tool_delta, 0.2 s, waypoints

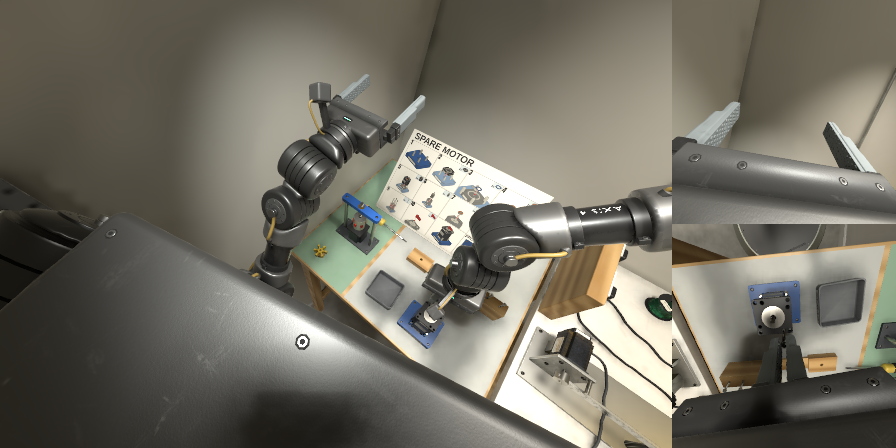R 249 618 168, 0 100 1, -83 0 56, 8. L 96 251 434, 68 -20 70, 71 -7 -70, 110. Base. Camera 773, 0 85 53, 100 0 0

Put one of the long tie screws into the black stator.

R500500506500500500493 L500500500 B500500500
